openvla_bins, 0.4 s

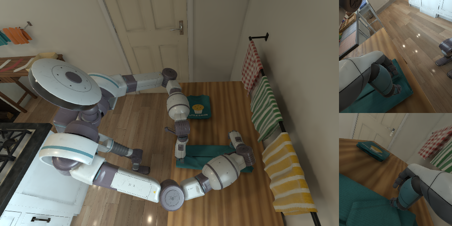R 422 195 1120, 13 34 93, 5 -94 34, 36, tips 21 30 154, 30 86 155, 6 86 155. L 76 271 1118, 14 35 93, 5 -94 34, 35, tips 21 -30 153, 30 -86 155, 6 -86 154. Base. Camera 1886, -12 -58 -81

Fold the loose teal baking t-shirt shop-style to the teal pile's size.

127 126 127 128 128 128 77 128 128 128 128 128 128 128 128 128 128 127 127 126 129 128 80 128 129 128 128 127 128 128 127 128 128 128 128
